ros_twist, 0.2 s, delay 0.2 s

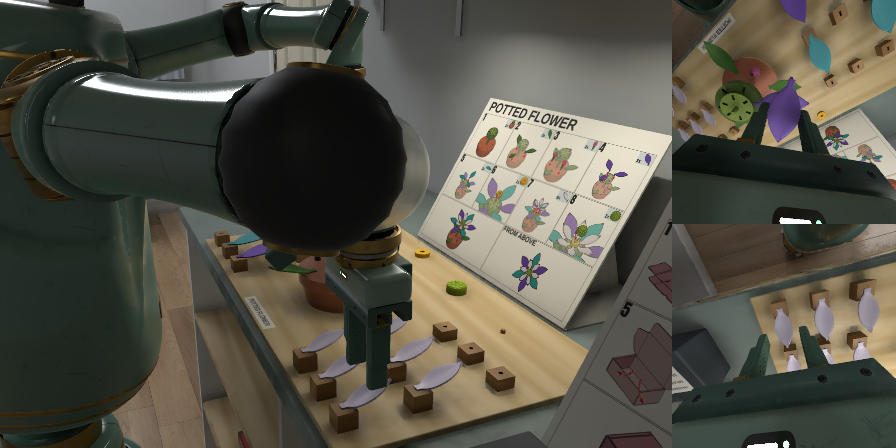R 338 -289 77, 1 0 -100, -1 100 0, 42. L 464 74 196, 3 -1 -100, 74 68 1, 41. Base. Camera 97 -824 434, 34 88 -32, 93 -36 -1

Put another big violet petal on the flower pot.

right_twist: {linear: {x: 0.000, y: 0.000, z: 0.000}, angular: {x: 0.00, y: 0.00, z: 0.00}}
right_gripper: {position: 0.042}
left_twist: {linear: {x: 0.006, y: -0.244, z: -0.004}, angular: {x: 0.02, y: -0.02, z: -0.21}}
left_gripper: {position: 0.033}
cmd_vel: {linear: {x: 0.000, y: 0.000}, angular: {z: 0.00}}
